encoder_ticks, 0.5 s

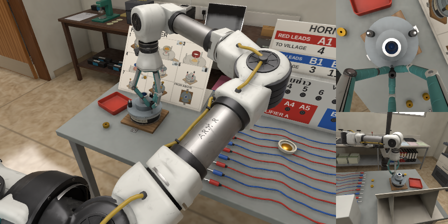R joints 130 32 -98 89 -70 95 -57, 591 -71 925, 0 0 -100, 39 -92 0, 11, tips 0 -11 198, 11 6 199, -10 6 199. Torso joints 154. Base. Camera 0 -333 1385, 75 25 -61, 32 -95 0
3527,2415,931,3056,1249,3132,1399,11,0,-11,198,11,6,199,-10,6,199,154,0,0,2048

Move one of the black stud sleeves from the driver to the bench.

3582,2429,961,3138,1309,3166,1497,0,0,-2,196,0,0,195,2,0,195,156,0,0,2048
